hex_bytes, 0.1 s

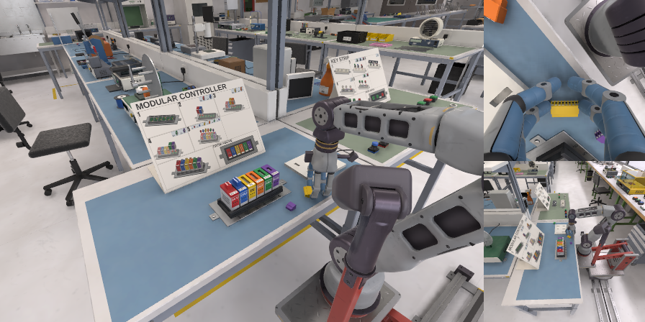R 217 501 587, -2 100 0, -7 0 -100, 8, tips 18 -11 147, 18 12 147, -18 27 148, -18 -27 148. Base. Camera 520, -2 55 83, 100 4 0

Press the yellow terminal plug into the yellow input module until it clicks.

800800800800800800D118008008008008008008007EC7FC80081A7FC800800800
